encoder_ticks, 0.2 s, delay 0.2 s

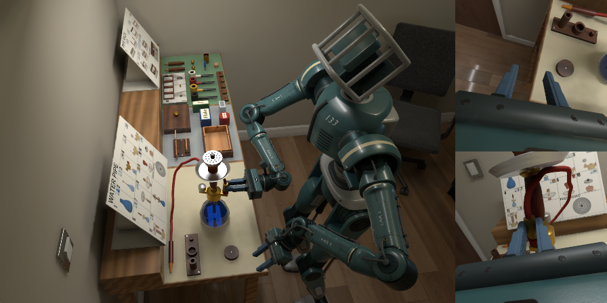R joints 59 6 -113 101 -35 -105 -75, 450 40 207, 100 3 5, 3 -100 1, 17. L joints 68 82 -109 135 12 -55 -93, 380 312 135, 64 3 -77, 5 -100 0, 44. Torso joints 482. Base. Camera 563 926 1291, -9 -70 -71, -99 13 0
2721,2117,764,3203,1647,848,1200,17,2827,2981,810,3589,2189,1422,993,44,482,0,0,2048

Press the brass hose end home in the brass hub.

2708,2116,759,3181,1653,864,1213,0,2829,2979,812,3585,2196,1424,989,44,481,0,0,2048
